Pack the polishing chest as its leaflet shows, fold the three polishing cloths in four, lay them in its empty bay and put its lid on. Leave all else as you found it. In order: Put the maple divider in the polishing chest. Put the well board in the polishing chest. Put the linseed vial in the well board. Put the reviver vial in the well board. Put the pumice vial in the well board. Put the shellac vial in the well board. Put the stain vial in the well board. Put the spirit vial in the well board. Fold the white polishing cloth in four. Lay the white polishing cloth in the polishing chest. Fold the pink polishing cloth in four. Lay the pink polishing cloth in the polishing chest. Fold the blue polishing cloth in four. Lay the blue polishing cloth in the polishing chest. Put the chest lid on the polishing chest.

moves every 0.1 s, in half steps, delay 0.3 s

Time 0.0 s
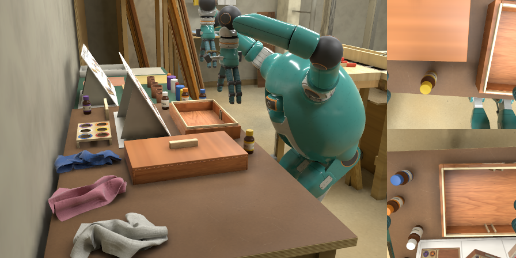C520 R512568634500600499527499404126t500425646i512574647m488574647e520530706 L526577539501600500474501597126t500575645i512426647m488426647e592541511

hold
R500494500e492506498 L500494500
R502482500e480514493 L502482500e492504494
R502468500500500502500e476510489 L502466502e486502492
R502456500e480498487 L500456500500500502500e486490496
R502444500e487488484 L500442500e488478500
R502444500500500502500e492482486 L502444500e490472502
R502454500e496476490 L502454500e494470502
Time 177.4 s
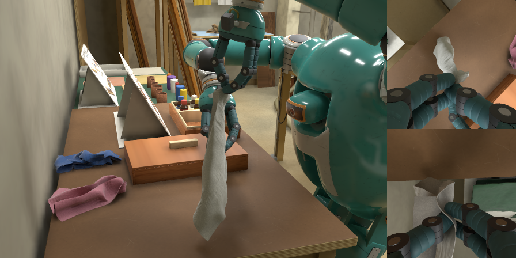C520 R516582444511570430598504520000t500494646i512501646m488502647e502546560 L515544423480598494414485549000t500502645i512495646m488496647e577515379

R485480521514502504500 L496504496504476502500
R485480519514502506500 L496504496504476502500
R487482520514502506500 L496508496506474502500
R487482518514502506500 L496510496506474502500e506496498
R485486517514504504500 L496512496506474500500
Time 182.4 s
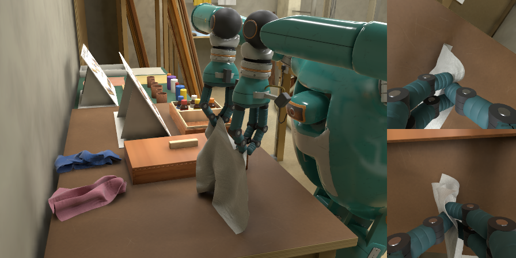C520 R515577466493599491595509530000t500495646i512501646m488503648e507521545 L526577424491600497426491433000t500501645i512493647m488498646e584524372

R526526509502498496500 L530526503
R526526509504496496500 L528524503498498496500
R528526509 L528524503498498496500e510498496
R528524511502498498500 L530526503500498496500
R526524511502498498500 L530526503500498496500
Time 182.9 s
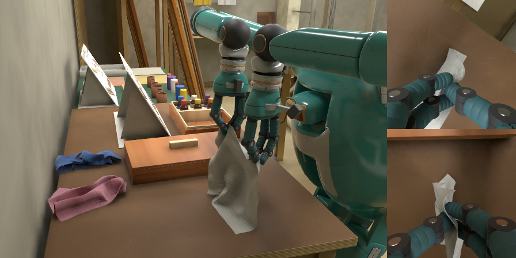C520 R523584468496600495594506534000t500495646i512501646m488503648e507524544 L534584426495600498428494431000t500501645i512493647m488498646e586526370

R526528509504496496500 L530528503500498494500
R526526509 L528526503
R528526509502498498500 L528526503500498496500
R528526509504498496500 L530526503500498496500
R526524509504496496500 L528524503500498496500
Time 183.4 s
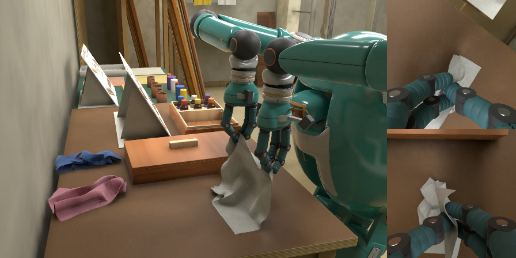C520 R529590469497600497593503536000t500495646i512501646m488503648e507526542 L541590428497600499429497430000t500501645i512493647m488498646e588527369

R522520509 L522520501
R516514507 L516514501498500496500
R508508504 L510508498
R502504504
hold
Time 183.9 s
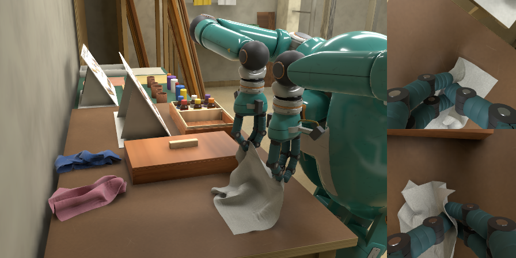C520 R535596471499600499592501538000t500495646i512501646m488503648e506529540 L547596429499600500430499429000t500501645i512493647m488498646e590529368

hold
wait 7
B496501500
B484505500
B469509500
L512498496 B461512499
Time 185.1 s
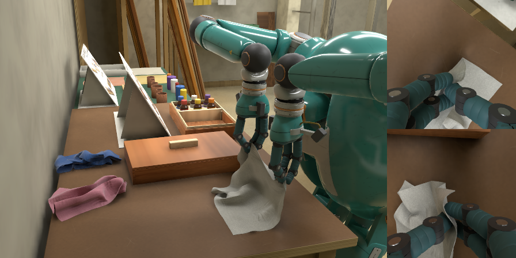C520 R537597471500600499592501538000t500495646i512501646m488503648e507529540 L549596430501600499430500429000t500501645i512494647m488498646e590529368

B463511499
B475507500
hold
hold
hold
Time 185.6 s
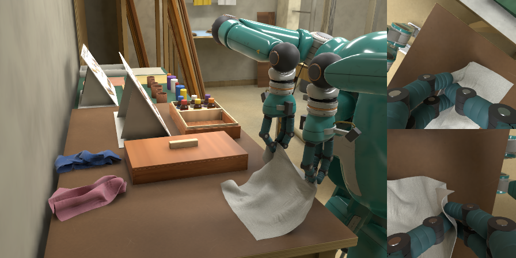C520 R556596471499600499592502538000t500495646i512501646m488503648e525529540 L568596429500600499430499429000t500501645i512494647m488498646e608529368

hold
hold
hold
hold
R492504498500496500500 L494504498500498500500
